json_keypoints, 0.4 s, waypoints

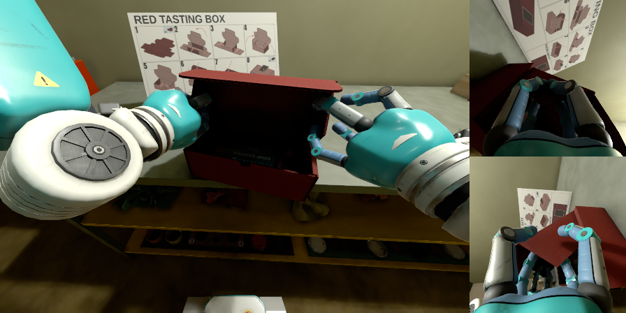R 376 -148 148, 97 18 -14, -22 62 -75, 42, tips 0 -31 123, 30 0 123, 0 25 121, -30 0 123. L 444 68 134, 94 -25 -21, 32 57 75, 2, tips 0 7 123, 7 0 121, 0 -8 123, -8 0 121. Base. Head 0 43. Camera 159 0 269, 73 0 -68, 0 -100 0
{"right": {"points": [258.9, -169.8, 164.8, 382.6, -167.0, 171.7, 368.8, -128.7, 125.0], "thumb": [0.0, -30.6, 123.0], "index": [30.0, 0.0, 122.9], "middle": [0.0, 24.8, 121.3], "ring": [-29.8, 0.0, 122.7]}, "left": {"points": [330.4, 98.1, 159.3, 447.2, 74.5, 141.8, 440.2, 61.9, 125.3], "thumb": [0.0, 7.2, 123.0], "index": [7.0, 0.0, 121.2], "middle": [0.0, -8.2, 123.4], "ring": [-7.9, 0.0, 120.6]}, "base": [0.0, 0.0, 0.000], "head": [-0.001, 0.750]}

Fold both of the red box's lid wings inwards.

{"right": {"points": [230.0, -166.0, 166.4, 352.6, -159.9, 169.6, 341.0, -127.9, 130.4], "index": [30.1, 0.0, 122.9], "middle": [0.0, 25.3, 121.5], "ring": [-29.9, 0.0, 122.5]}, "left": {"points": [332.0, 98.3, 157.8, 448.6, 74.7, 138.7, 442.0, 63.3, 123.6], "thumb": [0.0, -10.3, 111.6], "index": [-13.6, 0.0, 106.4], "middle": [0.0, 16.8, 105.4], "ring": [11.1, -1.0, 107.2]}}
